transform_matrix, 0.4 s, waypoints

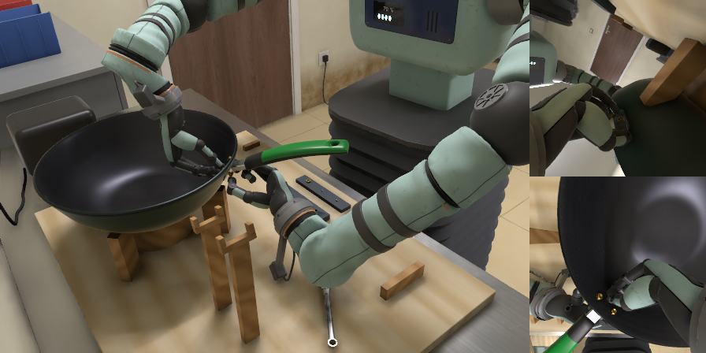R 498 -48 1006, -51 72 -46, 30 -36 -88, 0, tips 12 38 103, 18 44 105, 4 44 105. L 486 -34 996, 53 -78 34, 84 53 -12, 6, tips 15 -26 90, 15 -53 92, 5 -36 62. Base. Camera 831 484 1397, -52 -65 -56, -75 66 -7
right matrix: 0.805 0.298 -0.513 0.498 0.592 -0.358 0.722 -0.048 0.032 -0.885 -0.465 1.006; gripper: 0.000; thumb: 0.012 0.038 0.103; index: 0.018 0.044 0.105; middle: 0.004 0.044 0.105
left matrix: 0.085 0.842 0.533 0.486 -0.345 0.526 -0.777 -0.034 -0.935 -0.118 0.335 0.996; gripper: 0.006; thumb: 0.015 -0.026 0.090; index: 0.015 -0.053 0.092; middle: 0.005 -0.036 0.062
base: 0.000 0.000 0.000

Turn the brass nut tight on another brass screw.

right matrix: 0.804 0.302 -0.513 0.496 0.594 -0.360 0.719 -0.046 0.033 -0.883 -0.468 1.004; thumb: 0.013 0.041 0.102; index: 0.017 0.041 0.104; middle: 0.004 0.043 0.105
left matrix: 0.085 0.842 0.533 0.486 -0.345 0.527 -0.776 -0.033 -0.935 -0.118 0.336 0.996; gripper: 0.007; thumb: 0.015 -0.026 0.091; middle: 0.005 -0.037 0.061
base: 0.001 0.000 0.001
